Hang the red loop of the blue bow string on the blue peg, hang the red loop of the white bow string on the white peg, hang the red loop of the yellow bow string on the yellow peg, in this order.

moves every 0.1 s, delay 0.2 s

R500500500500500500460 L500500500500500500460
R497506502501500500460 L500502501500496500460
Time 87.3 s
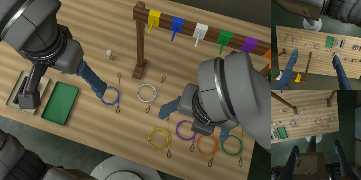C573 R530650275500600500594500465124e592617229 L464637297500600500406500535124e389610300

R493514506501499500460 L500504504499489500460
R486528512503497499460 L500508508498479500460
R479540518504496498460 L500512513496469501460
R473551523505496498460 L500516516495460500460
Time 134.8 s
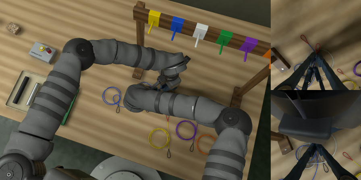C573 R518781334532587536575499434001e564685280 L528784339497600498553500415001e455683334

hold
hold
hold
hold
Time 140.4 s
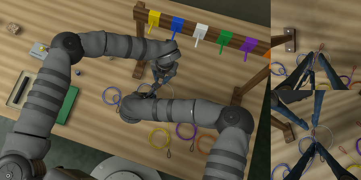C573 R513777328530586542582500443001e564681280 L523775345499600497593500463017e447678336

hold
hold
hold
hold
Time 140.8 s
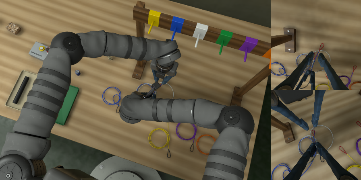C573 R513777328530586542582500443001e564681280 L523775345499600497593500463017e447678336

hold
hold
hold
hold
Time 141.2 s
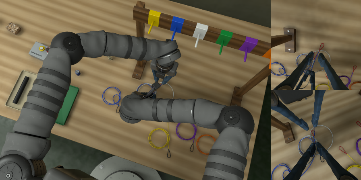C573 R513777328530586542582500442001e564681280 L523775345499600497593500463017e447678336

hold
hold
hold
hold
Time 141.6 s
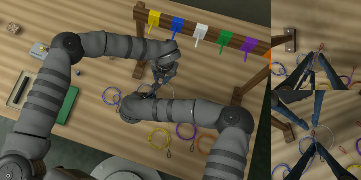C573 R513777328530586542582500443000e564681280 L523775345499600497593500463017e447678336

hold
hold
hold
hold
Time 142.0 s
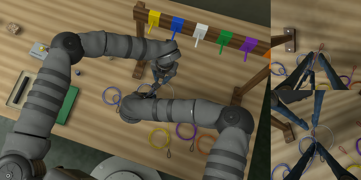C573 R513777328530586542582500443000e564681280 L523775345499600497593500463017e447678336

hold
hold
hold
hold
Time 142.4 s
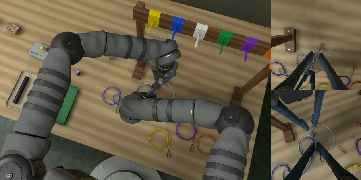C573 R513777328530586542582500443000e564681280 L523775345499600497593500463017e447678336

hold
hold
hold
hold
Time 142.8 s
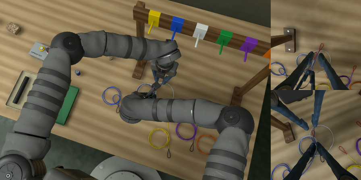C573 R513777328530586542582500443000e564681280 L523775345499600497593500463017e447678336

hold
hold
hold
hold
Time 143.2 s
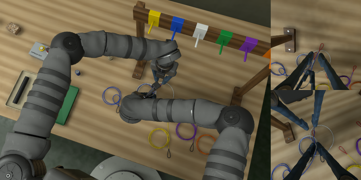C573 R513777328530586542582500443000e564681280 L523775345499600497593500463017e447678336

hold
hold
hold
hold
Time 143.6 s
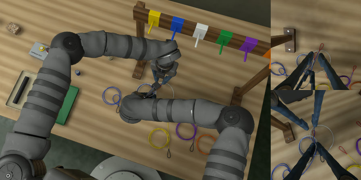C573 R513777328530586542582500443000e564681280 L523775345499600497593500463017e447678336

hold
hold
hold
hold
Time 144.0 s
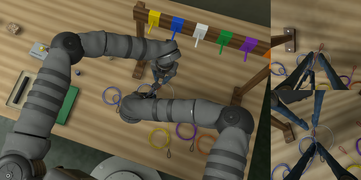C573 R513777328530586542582500443000e564681280 L523775345499600497593500463017e447678336

hold
hold
hold
hold
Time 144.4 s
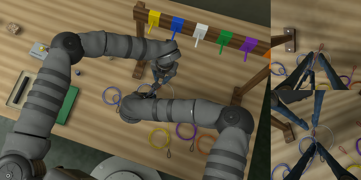C573 R513777328530586542582500443000e564681280 L523775345499600497593500463017e447678336

hold
hold
hold
hold
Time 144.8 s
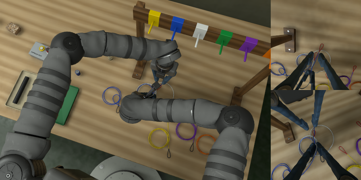C573 R513777328530586542582500443000e564681280 L523775345499600497593500463017e447678336

hold
hold
hold
hold
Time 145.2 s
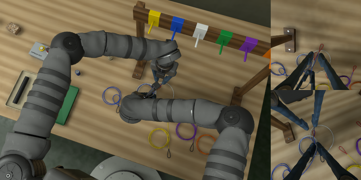C573 R513777328530586542582500443000e564681280 L523775345499600497593500463017e447678336

hold
hold
hold
hold
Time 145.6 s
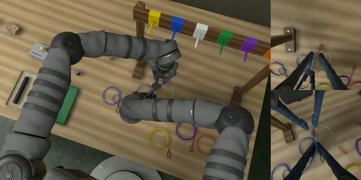C573 R513777328530586542582500443000e564681280 L523775345499600497593500463017e447678336

hold
hold
hold
hold
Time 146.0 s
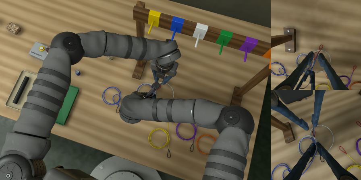C573 R513777328530586542582500443000e564681280 L523775345499600497593500463017e447678336

hold
hold
hold
hold
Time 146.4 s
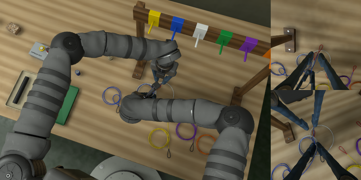C573 R513777328530586542582500443000e564681280 L523775345499600497593500463017e447678336

hold
hold
hold
hold
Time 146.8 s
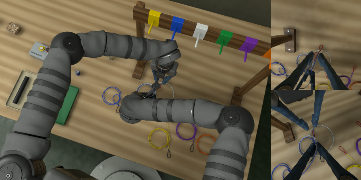C573 R513777328530586542582500443000e564681280 L523775345499600497593500463017e447678336

hold
hold
hold
hold
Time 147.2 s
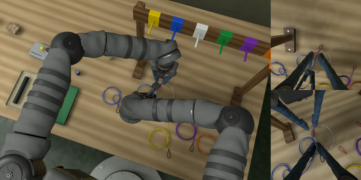C573 R513777328530586542582500443000e564681280 L523775345499600497593500463017e447678336

hold
hold
hold
hold
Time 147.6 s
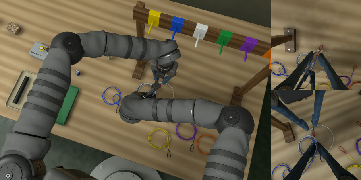C573 R513777328530586542582500443000e564681280 L523775345499600497593500463017e447678336

hold
hold
hold
hold
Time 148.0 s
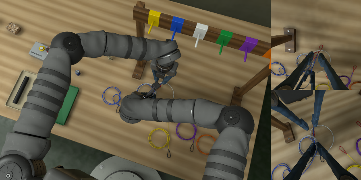C573 R513777328530586542582500443000e564681280 L523775345499600497593500463017e447678336

hold
hold
hold
hold
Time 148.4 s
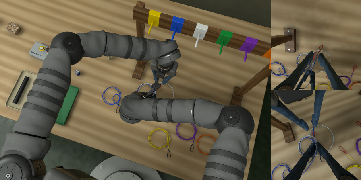C573 R513777328530586542582500443000e564681280 L523775345499600497593500463017e447678336

hold
hold
hold
hold
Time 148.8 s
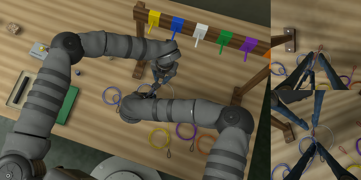C573 R513777328530586542582500443000e564681280 L523775345499600497593500463017e447678336

hold
hold
hold
hold
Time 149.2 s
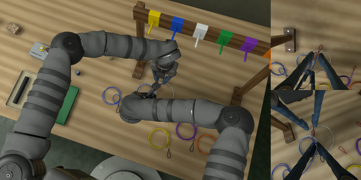C573 R513777328530586542582500443000e564681280 L523775345499600497593500463017e447678336

hold
hold
hold
hold
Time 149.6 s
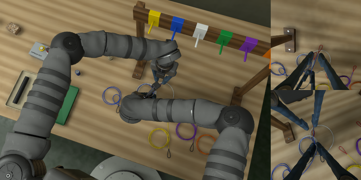C573 R513777328530586542582500443000e564681280 L523775345499600497593500463017e447678336

hold
hold
hold
hold
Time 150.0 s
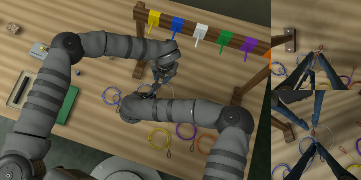C573 R513777328530586542582500443000e564681280 L523775345499600497593500463017e447678336

hold
hold
hold
hold
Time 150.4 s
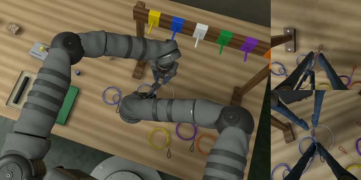C573 R513777328530586542582500443000e564681280 L523775345499600497593500463017e447678336

hold
hold
hold
hold
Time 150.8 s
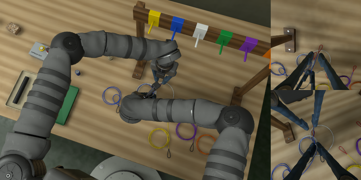C573 R513777328530586542582500443000e564681280 L523775345499600497593500463017e447678336

hold
hold
hold
hold
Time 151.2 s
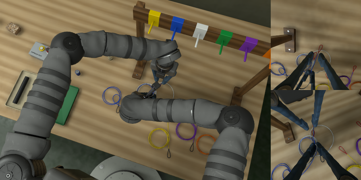C573 R513777328530586542582500443000e564681280 L523775345499600497593500463017e447678336

hold
hold
hold
hold
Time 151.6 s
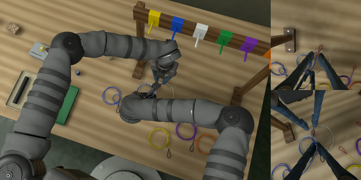C573 R513777328530586542582500443000e564681280 L523775345499600497593500463017e447678336

hold
hold
hold
hold
